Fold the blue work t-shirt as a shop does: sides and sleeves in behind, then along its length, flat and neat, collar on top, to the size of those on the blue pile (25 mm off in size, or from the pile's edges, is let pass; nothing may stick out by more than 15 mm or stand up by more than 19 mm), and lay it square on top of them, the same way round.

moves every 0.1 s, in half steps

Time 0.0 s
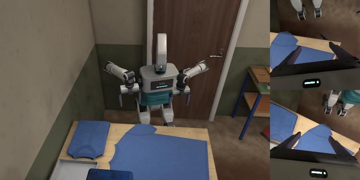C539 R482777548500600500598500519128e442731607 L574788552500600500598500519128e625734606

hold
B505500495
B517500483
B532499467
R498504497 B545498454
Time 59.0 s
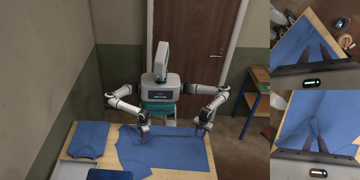C539 R505833511499600500528500404025e443766552 L610828506500600501576501435043e662763561

R514500504499536498500 L488496475499522498500e481488483
R514498504502536499500 L487496478497522499500
R516498504500534500500e512486497 L487496478498522501500
R516500504500534500500 L486496476500522500500
R513500506500534500500 L485496474500522500500
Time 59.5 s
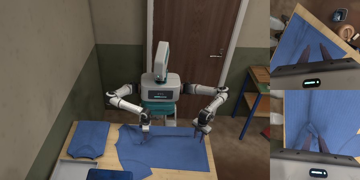C539 R509833512500600500495500400028e445764552 L607827500500600500560500420043e657762556

R512500505500534500500 L485498474500522500500
R512502505500532500500 L485498474498524501500
R511510503500530500500 L483498475498524501500
R509522504500528500500 L483496475500522500500
R508540505500522500500 L483496475500522500500
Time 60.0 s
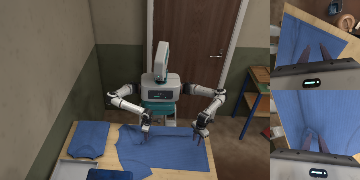C539 R512836513500600500466500406028e447763551 L602826493500600500541501409043e651762551

R504552507499514498500 L483498475500520500500
R503536505499508498500 L489500486499512498500
R500510500500502500497 L495500496
L500500500498502501500
R501502502
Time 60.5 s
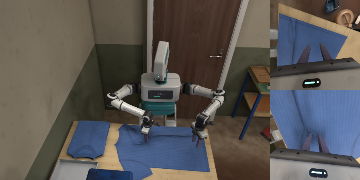C539 R513842514500600500462500407028e447766550 L600826490500600500534500406043e648762548

R501502502500500500496
R500502500
R499502498500500500503
hold
hold
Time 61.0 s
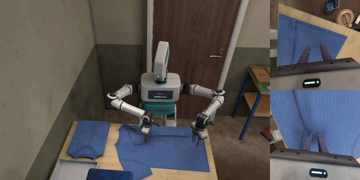C539 R513842514500600500462500407024e447766550 L600826490500600500534500406043e648762548

hold
hold
hold
R500496500500500500504 L499500498
R496472498 L491498489500508500500
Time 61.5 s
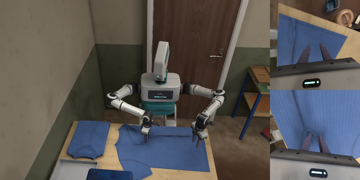C539 R512841514500600500462500407031e447766550 L600826490500600500533500406043e648762548

R491448493500500500509e498472513 L483498480500518500500e475494485
R479440480 L480498474500522500500
R463448468 L479498473500522500500
R454466462 L480500474500522500500
R448482459500498500503 L480500474500522500500
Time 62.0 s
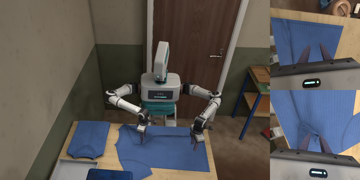C539 R504829507500600500462500407043e445762553 L594825483500600501513501401043e640762543

R441488458500496500500 L480498474498520501500
R435490457 L479498475497520499500
R432492456498498501500 L479500475499520498500
R427492455498496501500 L479500475500520500500
R421494453 L479500475500520500500
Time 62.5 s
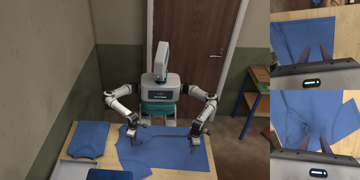C539 R485826495501600500465500406043e440764555 L589825476500600500493500400043e631764539

R416494452500498500500 L480500477500518500500
R412496452501498502500 L480500477498518501500
R412496452499498503500 L480500477498518501500
R413498454498496501500 L481500479500516500500
R413498454 L481500479500516500500
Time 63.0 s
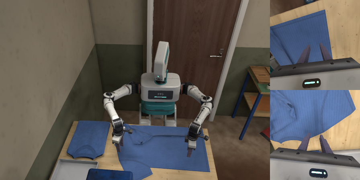C539 R461825482501600501468501405043e440767554 L583825470500600501477500403043e621766535

R415500457 L482500478499516498500
R425500463499498503500 L484500481499514498500
R456500477 L488500488
R486500492
R499498498
